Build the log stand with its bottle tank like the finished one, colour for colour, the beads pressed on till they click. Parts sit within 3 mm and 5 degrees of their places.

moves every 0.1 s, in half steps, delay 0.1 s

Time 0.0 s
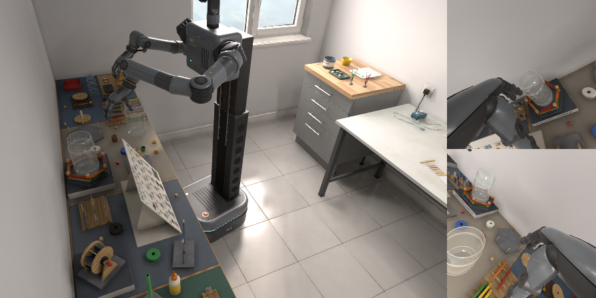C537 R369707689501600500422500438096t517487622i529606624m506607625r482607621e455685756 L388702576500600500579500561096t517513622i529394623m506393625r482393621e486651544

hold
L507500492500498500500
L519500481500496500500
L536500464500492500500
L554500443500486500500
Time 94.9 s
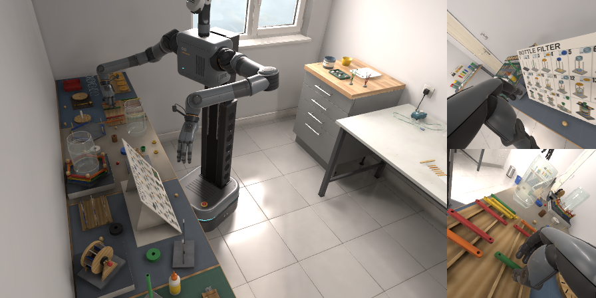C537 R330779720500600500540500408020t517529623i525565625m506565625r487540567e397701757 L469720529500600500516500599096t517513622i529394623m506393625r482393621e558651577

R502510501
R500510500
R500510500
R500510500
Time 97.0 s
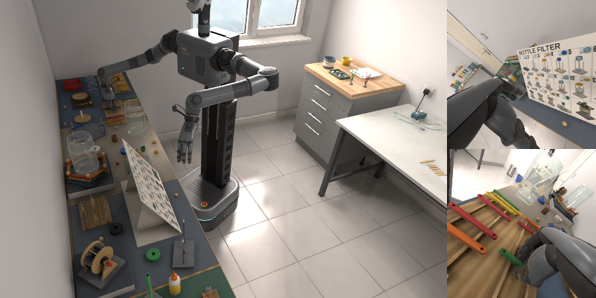C537 R330783720500600500540500408010t517533623i525559625m506559624r487540567e397702755 L470720529500600500516500599096t517513622i529394623m506393625r482393621e558651577

Rt500501500i500498500m500499500r500500499
Rt502516495i499492497m500494497r500500498
Rt504530487i499486493m500488493r500500497
Rt505536482i499482491m500484491r500500497
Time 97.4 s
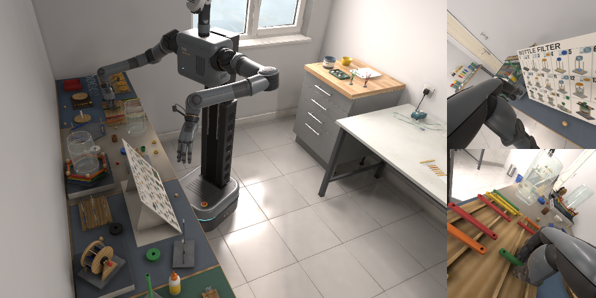C537 R330783720500600500540500408006t517535623i524557625m506557624r487540566e397702755 L470720529500600500516500599096t517513622i529394623m506393625r482393621e558651577

Rt505534482r500500497
Rt505534483i498481492m500483491r500500497
Rr500500497
Ri498480491r500500497
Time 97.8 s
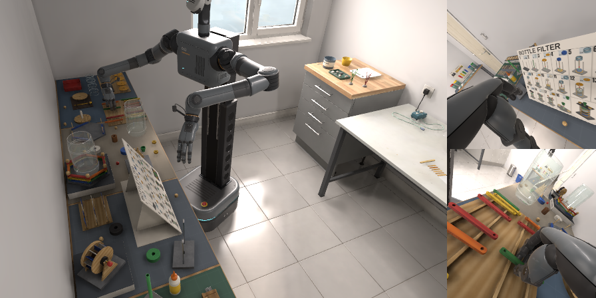C537 R330783720500600500540500408005t517536623i524557625m506557624r487540562e397702755 L469720529500600500516500599096t517513622i529394623m506393625r482393621e558651577

hold
Rr500501497
hold
R500488500
R500470500r500501499
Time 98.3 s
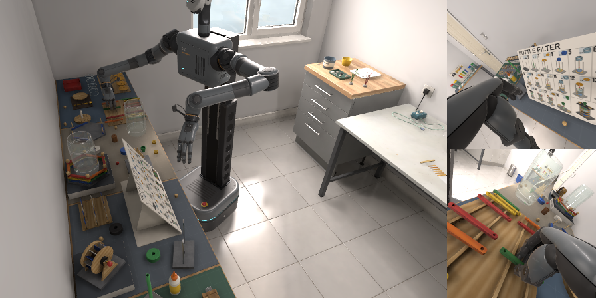C537 R330783720500600500540500408005t517536623i524557625m506557624r487541558e397702755 L469720529500600500516500599096t517513622i529394623m506393625r482393621e558651577

R499442494
R496416488500504500500
R487424461500514500500
R479454425498524499500
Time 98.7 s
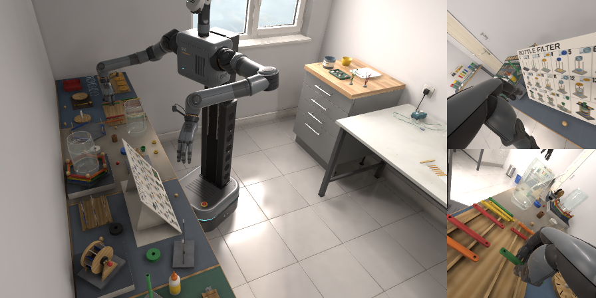C537 R330771719499600501539501408005t517536623i524557625m506557624r487542557e399698760 L469720529500600500516500599096t517513622i529394623m506393625r482393621e558651577

R473480402498530499500
R470494395500532500500
R468500394499532502500
R469500394499534502500
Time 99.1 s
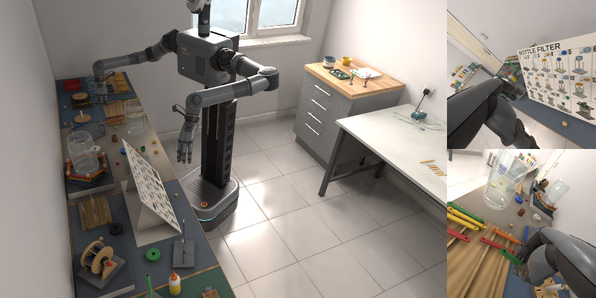C537 R325765700500600501519501402005t517536623i524557625m506557624r487542557e396700756 L469720529500600500516500599096t517513622i529394623m506393625r482393621e558651577

R472500396499534502500
R472502399499532502500
R480514425499522502500
R487526461499512502500
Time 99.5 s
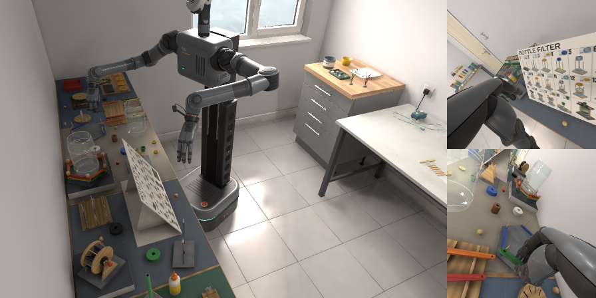C537 R318765678500600501495501400005t517536623i524557625m506557624r487542557e391705747 L470720529500600500516500599096t517513622i529394623m506393625r482393621e558651577

R496526488
hold
hold
hold
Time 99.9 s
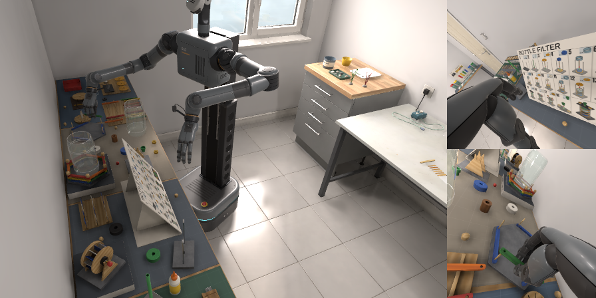C537 R317769672500600500490500401005t517536623i524557625m506557624r487542557e390707742 L469720529500600500516500599096t517513622i529394623m506393625r482393621e558651577

R500500496500502500500
R499500490
hold
R499498497501500503500
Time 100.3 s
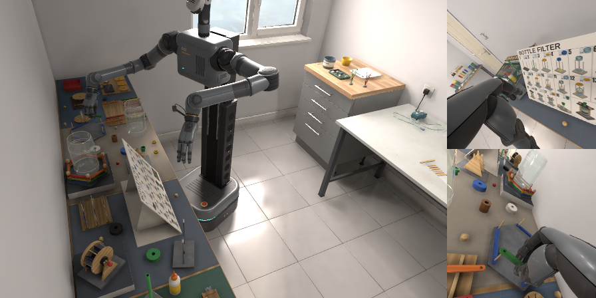C537 R317769671500600500489500401005t517536623i524557625m506557624r487542557e390707742 L469720529500600500516500599096t517513622i529394623m506393625r482393621e558651577

hold
R502500501500500500500
hold
R500504500
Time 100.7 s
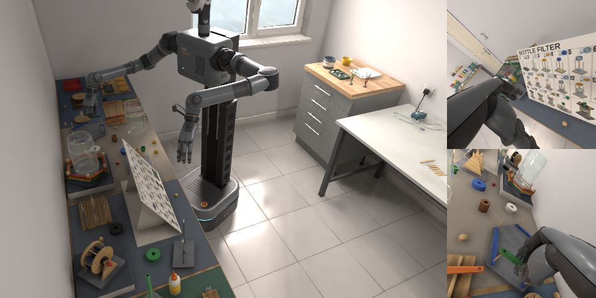C537 R317769671499600501489500401005t517536623i524557625m506557624r487542557e390707742 L470720529500600500516500599096t517513622i529394623m506393625r482393621e558651577

R498508499
R498510499
R500510500
R500510500
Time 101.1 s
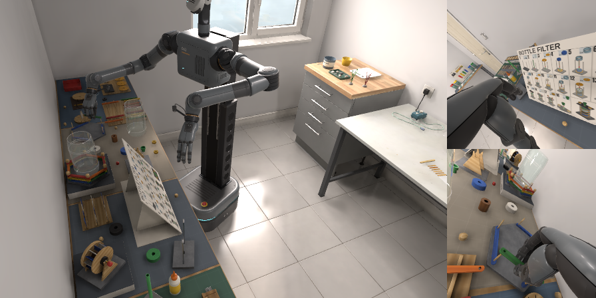C537 R316771671499600500489500401005t517536623i524557625m506557624r487542557e390708742 L469720529500600500516500599096t517513622i529394623m506393625r482393621e558651577

R500510500
R501510498
R500510500
R500510500
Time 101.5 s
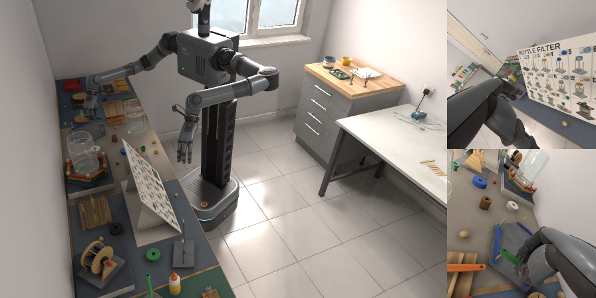C537 R317773671499600500489500401005t516536623i524557625m506557624r487542557e390708741 L469720529500600500516500599096t517513622i529394623m506393625r482393621e558651577

R500510500
R500510500
R500510500
R502510501
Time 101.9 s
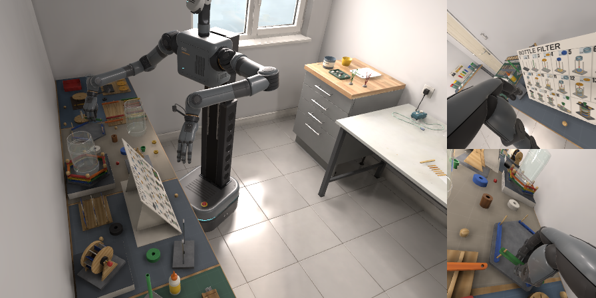C537 R316775671499600500489500401005t516536623i524557625m506557624r487542557e391709740 L469720529500600500516500599096t517513622i529394623m506393625r482393621e558651577

R502510501
R500512500
R500510500
R500510500
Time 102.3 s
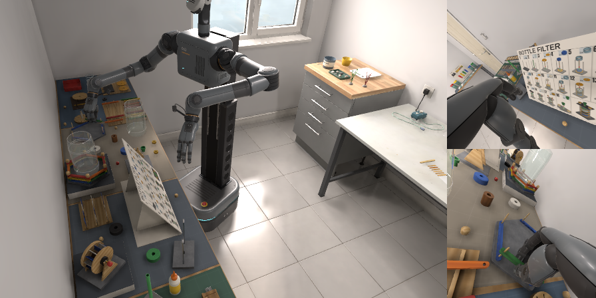C537 R316778671499600500489500401005t516536623i524557625m506557624r487542557e391709739 L469720529500600500516500599096t517513622i529394623m506393625r482393621e558651577

R500510500
R500510500t507533483r500501499
R500510500
R500508500
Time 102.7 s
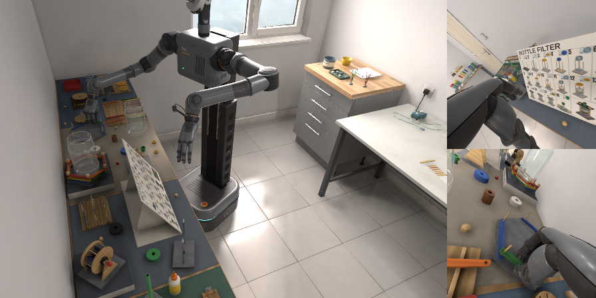C537 R317780671499600500489500401005t517536623i524557625m506557624r486542557e391710738 L469720529500600500516500599096t517513622i529394623m506393625r482393621e558651577

R500506500
R502504501
hold
hold
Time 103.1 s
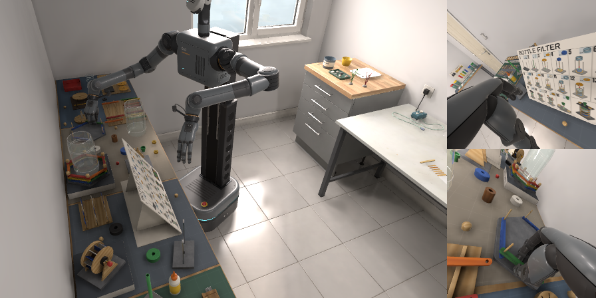C537 R317781671499600500489500401005t517536623i524557625m506557624r486543556e391710738 L469720529500600500516500599096t517513622i529394623m506393625r482393621e558651577

R500500500t504526489i499485494m500487494
Rt501509497i500495498m500495498
Rt500499500i500501500m500501500
Rt500499500i500501500
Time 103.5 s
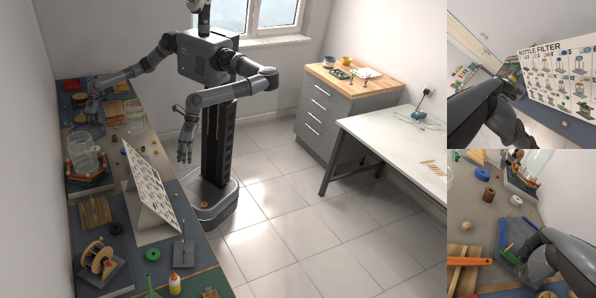C537 R317781671499600500489500401006t517535623i524558625m506558624r486543556e391710737 L470720529500600500516500599096t517513622i529394623m506393625r482393621e558651577

Rt500499500i500502500m500502500
Rt500499500i500502500m500502500
Rt500496500i501506500m500505500r500499502
Rt500495500r500499505
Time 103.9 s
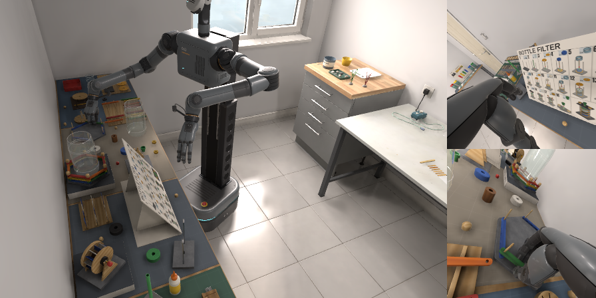C537 R317781671499600500489500401011t517533623i525561625m506560625r486543556e391710738 L469720529500600500516500599096t517513622i529394623m506393625r482393621e558651577

Rt500497500i500503500r500499505
Rr500499505
Rr500499505
Rr500499505
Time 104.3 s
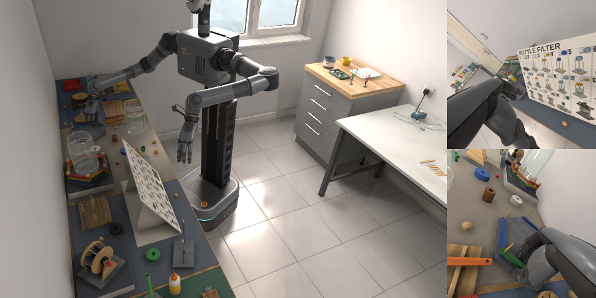C537 R317781671499600500489500401019t517529623i525565625m506564625r487541562e391710738 L469720529500600500516500599096t517513622i529394623m506393625r482393621e558651577

R500496500
R500484500
R501466503
R503438509500498500500
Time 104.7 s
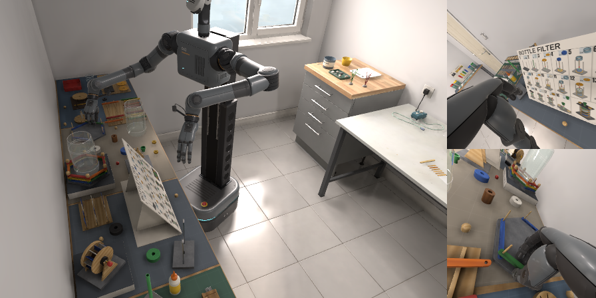C537 R317779671499600500489500401019t517529623i525565625m506564625r487540567e391710738 L469720529500600500516500599096t517513622i529394623m506393625r482393621e558651577

R509420520498496499500
R520436551497490498500
R532466580497486498500
R536488595496484500500
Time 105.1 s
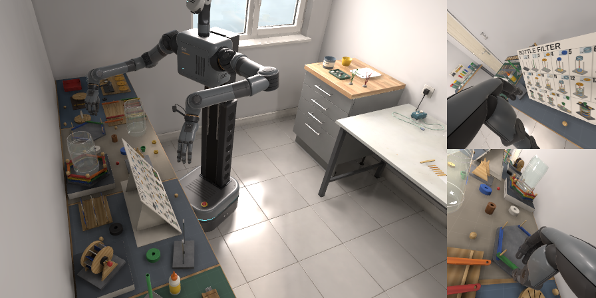C537 R320766679499600499494499400019t517529623i525565625m506564625r487540567e392706747 L470720529500600500516500599096t517513622i529394623m506393625r482393621e558651577

R536498599494482498500
R536502599495482497500
R538502600495484497500e536480544
R538502600495484497500
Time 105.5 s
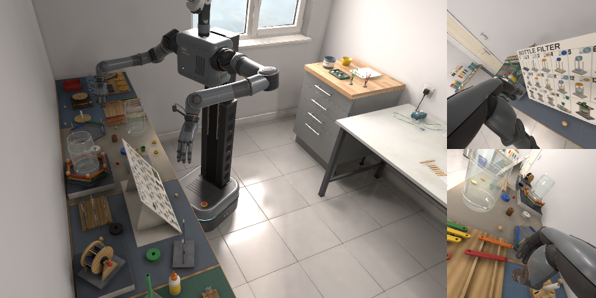C537 R327764700500600495506495400019t517529623i525565625m506564625r487540567e401702759 L469720530500600500516500599096t517513622i529394623m506393625r482393621e558651577

R538502600495482497500
R538502600497482498500
R536502599496482500500
R536502599494484498500
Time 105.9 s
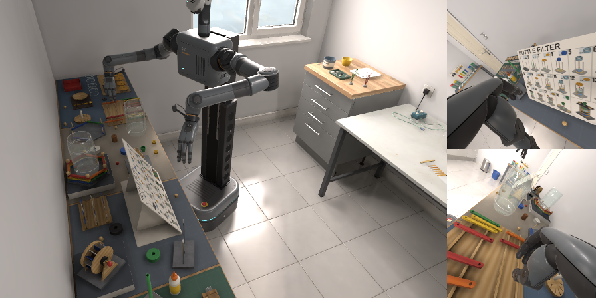C537 R336764722502600491519491402019t517529623i525565625m506564625r487540567e409698766 L469720529500600500516500599096t517513622i529394623m506393625r482393621e558651577

R537502598495484497500
R539502599497482498500
R537504598497482498500
R532512590497484498500e499484509
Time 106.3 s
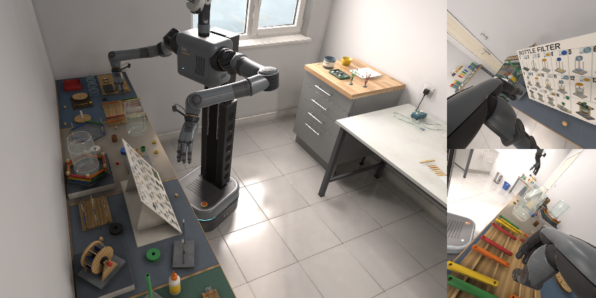C537 R344765743504599487531487406019t517529623i525565625m506564625r487540567e414696770 L469720529500600500516500599096t517513622i529394623m506393625r482393621e558651577

R528522578497486498500e492490502
R519536552e488504492
R510548525501496498500e484514485
R505548508e483516482
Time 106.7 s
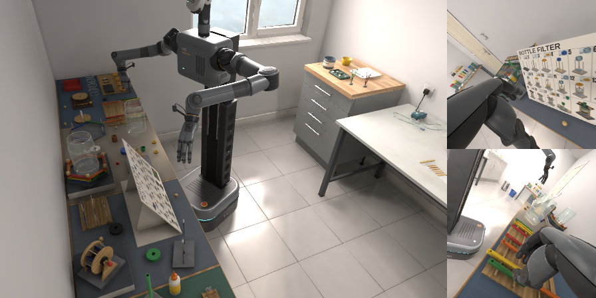C537 R349771758506599485539484409019t517529623i525565625m506564625r487540567e413694771 L470720530500600500516500599096t517513622i529394623m506393625r482393621e558651577

R502536501e485514486
R500520500500500500500
R500506500
hold
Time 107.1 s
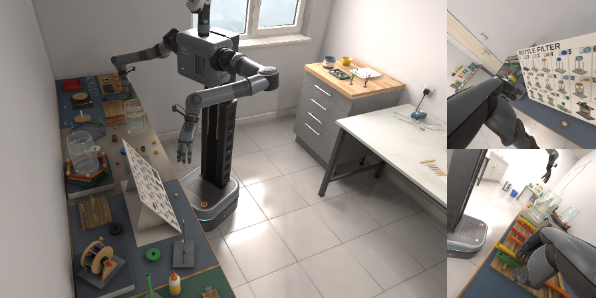C537 R349777758507599485539484410019t517529623i525565625m506564625r487540567e410697768 L469720529500600500516500599096t517513622i529394623m506393625r482393621e558651577

hold
R498502499
R497506498
R496508495502500501500
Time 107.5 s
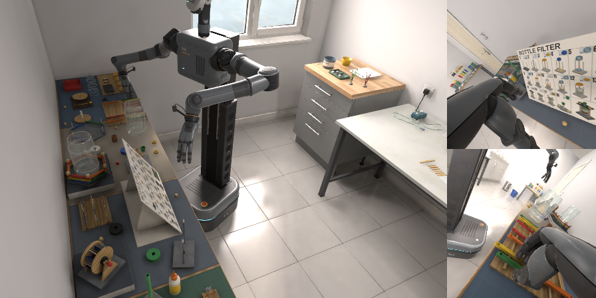C537 R349778758507599485539484409019t517529623i525565625m506564625r487540567e410697767 L470720529500600500516500599096t517513622i529394623m506393625r482393621e558651577

R496510495
R499510497
R501510498
R501510498
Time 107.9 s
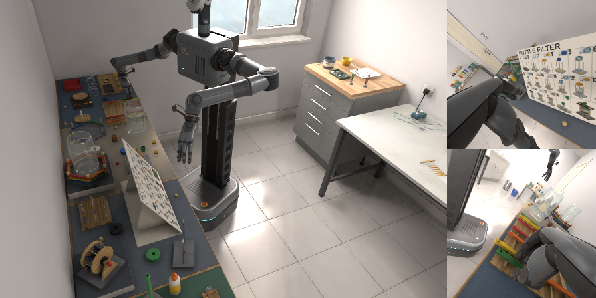C537 R349780757506599486539485409019t517529623i525565625m506564625r487540567e409698766 L469720529500600500516500599096t517513622i529394623m506393625r482393621e558651577

R501512498
R501512498
R501510498
R500506500
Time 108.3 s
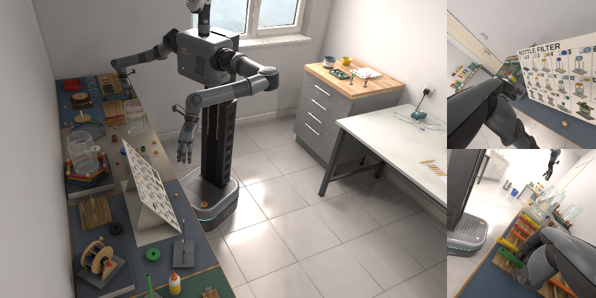C537 R349782757506599486539485409019t517529623i525565625m506564625r487540567e408699765 L469720529500600500516500599096t517513622i529394623m506393625r482393621e558650577

R500504500
hold
Rm500501500
hold
Rt500504500i499494500m500496500
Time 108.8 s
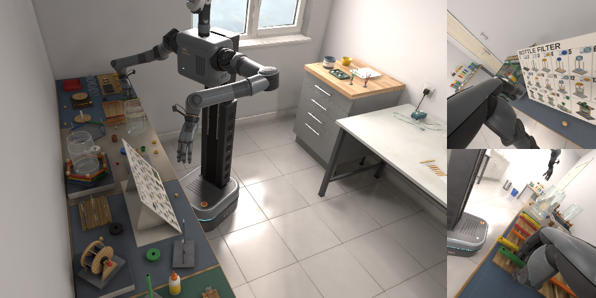C537 R349783757506599486539485409019t517529623i525565625m506564624r487540567e408700765 L470720529500600500516500599096t517513622i529394623m506393625r482393621e558650577

hold
Ri499494499m500495500
Rt500498500i499494499m500495500
Ri500495500m500495500
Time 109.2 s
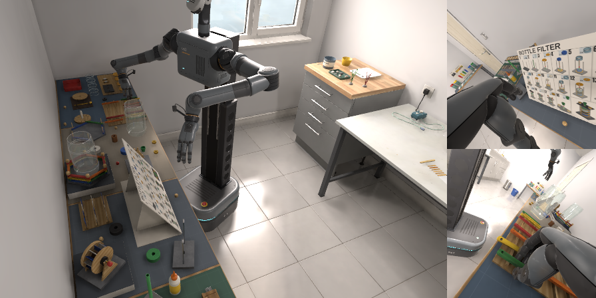C537 R349783757506599486539485409011t517531623i525558624m506560624r487540567e408700765 L470720529500600500516500599096t517513622i529394623m506393625r482393621e558650577

Rm500495500
Ri500495500m500495500
Rt501507499i500497499m500498499
Rt502522493i499491496m500493495r500500498
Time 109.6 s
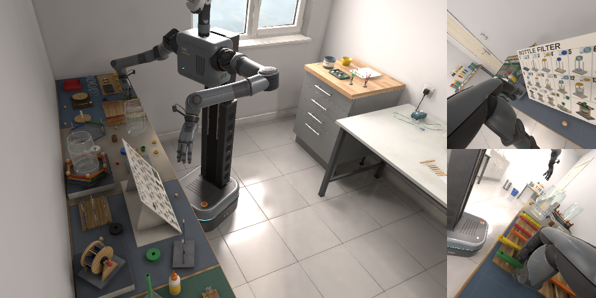C537 R349783757506599486539485409009t517529623i524554625m506554625r487540567e408700765 L470720529500600500516500599096t517513622i529394623m506393625r482393621e558651577

Rt504535485i499485492m500487491r500500497
Rt505537483i499483491m500485491r500500497
Rt505536483i498481491m500485492r500500497
Rr500500497
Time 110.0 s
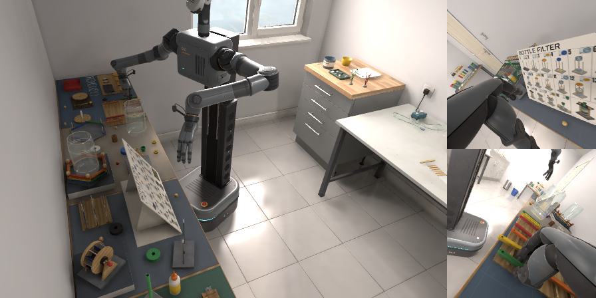C537 R349783757506599486539485409005t516533623i524554624m506554623r487541563e408700765 L469720530500600500516500599096t517513622i529394623m506393625r482393621e558651577

Rr500500497
Rm500484491r500500497
hold
Rr500501497
R500490500
